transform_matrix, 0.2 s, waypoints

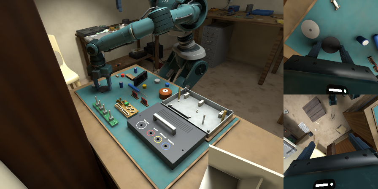R 357 -215 307, 0 0 -100, 0 100 0, 110. L 548 321 31, 1 -1 -100, -88 47 -1, 59. Base. Camera 501 1058 477, -16 -80 -58, -97 24 -6
right matrix: -1.000 0.000 0.000 0.357 0.000 1.000 0.001 -0.215 0.000 0.001 -1.000 0.307; gripper: 0.110
left matrix: -0.472 -0.882 0.008 0.548 -0.882 0.472 -0.009 0.321 0.004 -0.012 -1.000 0.031; gripper: 0.059
base: 0.000 0.000 0.000

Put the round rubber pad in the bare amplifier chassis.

left matrix: -0.476 -0.879 0.009 0.547 -0.879 0.476 -0.007 0.322 0.002 -0.012 -1.000 0.045; gripper: 0.048
